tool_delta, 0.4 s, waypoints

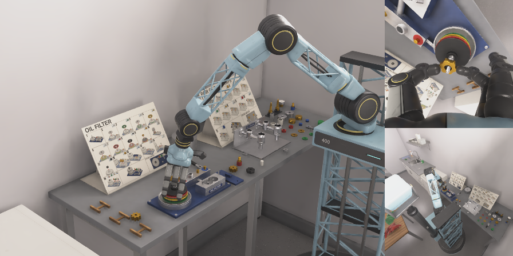R -64 1090 1914, -19 97 18, -6 17 -98, 33, tips 0 -30 159, 30 99 175, 0 26 160, -30 94 176. Base. Camera 1209, 0 41 91, 100 -1 0

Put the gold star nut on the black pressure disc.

R504504521500500500486t500506497i500500500m500492497r500500500 B500500500
